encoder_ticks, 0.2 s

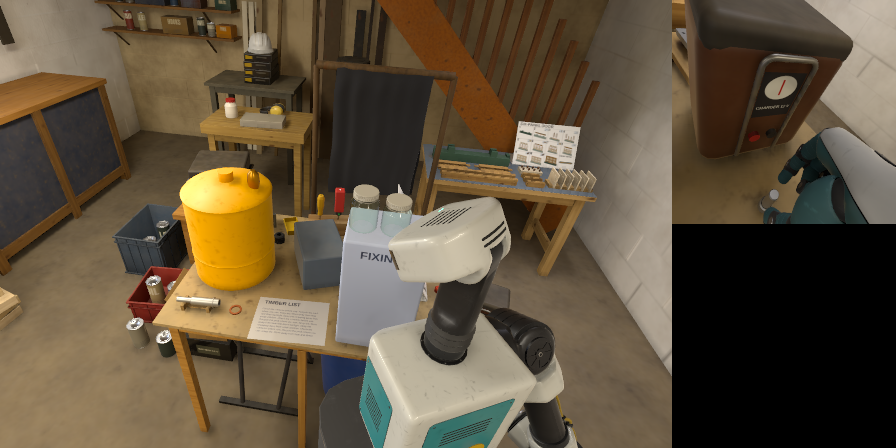R joints -28 22 124 -19 -85 104, 269 -401 56, 26 3 -97, 7 -100 -1, 15, tips 15 26 124, 15 68 125, 7 43 74, -10 40 66, -21 39 59. Torso joints 408. Base. Camera -284 282 1038, 77 -28 -57, -31 -95 5
1725,2300,3456,1830,1078,3226,15,15,26,124,15,68,125,7,43,74,-10,40,66,-21,39,59,408,0,0,2048

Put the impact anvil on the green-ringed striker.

1731,2285,3430,1818,1101,3224,15,15,26,124,15,68,125,7,43,74,-10,40,66,-21,40,59,408,0,0,2048
